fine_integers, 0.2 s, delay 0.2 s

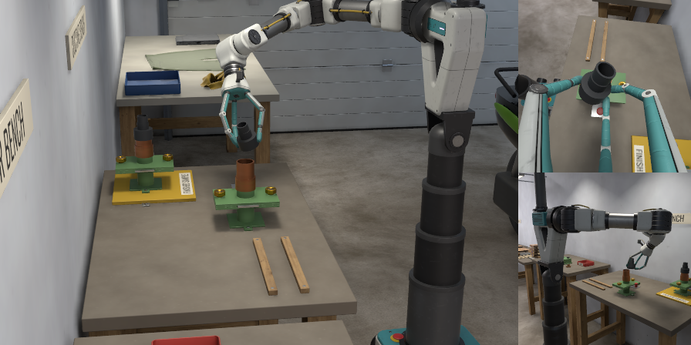R 563 -145 1035, 3 64 -77, 89 -37 -27, 43, tips 0 -53 201, 12 9 199, -11 10 199. Camera 921 1996 1707, -18 -93 -33, -98 19 0
56302,-14497,103493,-21557,-13031,-5056,4253,0,-5317,20143,1232,864,19923,-1079,1009,19921

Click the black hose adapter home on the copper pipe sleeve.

57849,-8934,105323,-18615,-14041,-10025,2763,0,-2240,19793,478,-1195,19301,-319,-1213,19258
